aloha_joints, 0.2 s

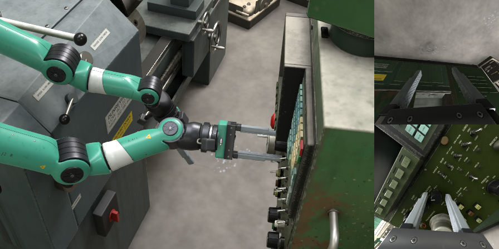R joints -2 43 59 -69 -29 -55, 687 -286 1202, 91 -42 0, -21 -47 -86, 46. L joints -22 54 28 0 -55 0, 560 -27 954, 43 -17 -89, 37 93 0, 80. Torso joints 391. Base. Camera 294 -929 1988, 19 68 -70, 96 -27 0
[-0.385, 0.943, 0.487, -0.005, -0.954, 0.007, 1.00, -0.034, 0.743, 1.030, -1.199, -0.504, -0.960, 0.57, 0.391, 0.000, 0.000, 0.000]

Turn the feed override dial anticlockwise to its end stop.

[-0.385, 0.942, 0.489, -0.005, -0.955, 0.007, 1.00, -0.039, 0.722, 1.070, -1.172, -0.516, -0.995, 0.57, 0.391, 0.000, 0.000, 0.000]
